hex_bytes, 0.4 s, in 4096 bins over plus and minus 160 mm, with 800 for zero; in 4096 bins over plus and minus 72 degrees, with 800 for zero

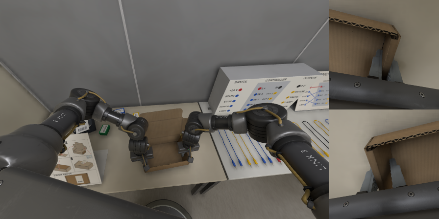R 121 723 303, -2 100 0, -98 -2 -18, 23. L -115 730 264, 0 100 0, -98 0 -18, 9. Base. Camera 1543, 0 74 67, 100 0 0

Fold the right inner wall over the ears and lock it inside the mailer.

7FC7EC7F78028037FDE88800800800800800800F69800800800
